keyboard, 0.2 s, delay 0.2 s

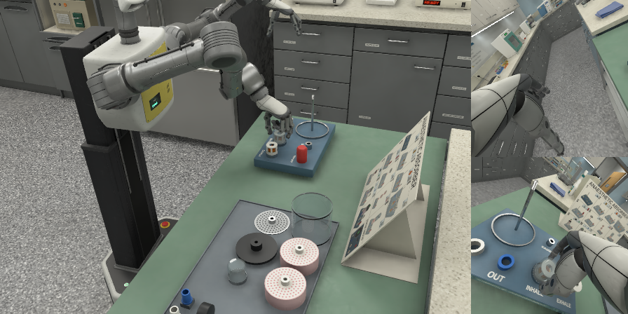R 98 871 1419, 0 100 0, 87 1 -50, 33, tips 13 17 134, 17 85 136, 7 47 80, -11 43 71. L 153 680 1890, -1 100 0, -100 -1 -5, 104, tips 9 10 133, 25 -112 135, 7 -113 135, -11 -113 131. Base. Camera 954, -4 56 83, 100 7 0

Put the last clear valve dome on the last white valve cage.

R> r5 x1
